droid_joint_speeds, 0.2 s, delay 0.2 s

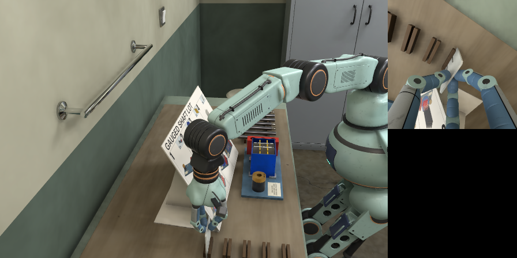R joints -49 68 31 -6 76 50, 453 531 98, 1 0 -100, 100 0 1, 5, tips 0 -12 147, 10 6 147, -7 5 148. Torso joints 280. Base. Camera 351 1222 750, 16 -87 -47, -99 -16 -3

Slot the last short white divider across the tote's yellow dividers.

[-0.01, -0.09, -0.01, 0.00, 0.10, 0.00, 1.00, 0.000, 0.022, -0.016, -0.025, -0.012, -0.017, 0.025, -0.017, -0.021, 0.000, 0.000, 0.000, 0.00]
